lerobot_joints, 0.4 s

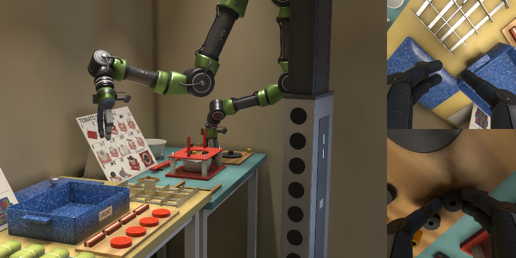R joints -19 -11 86 -39 -54 -109, 407 -166 29, 0 0 -100, -83 55 0, 26, tips 0 -22 145, 12 21 147, -12 21 147. L joints 48 18 89 -42 -106 -98, 353 631 253, 0 0 -100, -79 61 0, 27, tips 0 23 145, 12 -21 147, -12 -21 147. Torso joints 814. Base. Camera -733 1902 536, 50 -85 -16, -86 -51 0
{"right_j1.pos": -19.2, "right_j2.pos": -11.4, "right_j3.pos": 85.7, "right_j4.pos": -38.9, "right_j5.pos": -54.4, "right_j6.pos": -109.5, "right_grip.pos": 21, "right_thumb_x.pos": 0.0, "right_thumb_y.pos": -22.1, "right_thumb_z.pos": 145.1, "right_index_x.pos": 11.5, "right_index_y.pos": 21.5, "right_index_z.pos": 146.7, "right_middle_x.pos": -11.5, "right_middle_y.pos": 21.5, "right_middle_z.pos": 146.7, "left_j1.pos": 48.2, "left_j2.pos": 17.9, "left_j3.pos": 89.5, "left_j4.pos": -41.7, "left_j5.pos": -105.5, "left_j6.pos": -98.3, "left_grip.pos": 21, "left_thumb_x.pos": 0.0, "left_thumb_y.pos": 22.8, "left_thumb_z.pos": 145.3, "left_index_x.pos": 11.5, "left_index_y.pos": -21.4, "left_index_z.pos": 146.8, "left_middle_x.pos": -11.5, "left_middle_y.pos": -21.4, "left_middle_z.pos": 146.8, "t1.pos": 814.3, "forward.pos": 0.0, "left.pos": 0.0, "turn_left.pos": 0.0}

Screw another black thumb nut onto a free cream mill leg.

{"right_j1.pos": -19.2, "right_j2.pos": -11.4, "right_j3.pos": 85.7, "right_j4.pos": -38.9, "right_j5.pos": -54.4, "right_j6.pos": -109.5, "right_grip.pos": 6, "right_thumb_x.pos": 0.0, "right_thumb_y.pos": -13.2, "right_thumb_z.pos": 142.9, "right_index_x.pos": 11.5, "right_index_y.pos": 13.3, "right_index_z.pos": 144.6, "right_middle_x.pos": -11.5, "right_middle_y.pos": 14.3, "right_middle_z.pos": 144.5, "left_j1.pos": 48.2, "left_j2.pos": 17.9, "left_j3.pos": 89.5, "left_j4.pos": -41.7, "left_j5.pos": -105.5, "left_j6.pos": -98.3, "left_grip.pos": 21, "left_thumb_x.pos": 0.0, "left_thumb_y.pos": 22.4, "left_thumb_z.pos": 145.9, "left_index_x.pos": 11.5, "left_index_y.pos": -21.4, "left_index_z.pos": 146.9, "left_middle_x.pos": -11.5, "left_middle_y.pos": -21.4, "left_middle_z.pos": 146.9, "t1.pos": 814.3, "forward.pos": 0.1, "left.pos": 0.0, "turn_left.pos": 0.0}
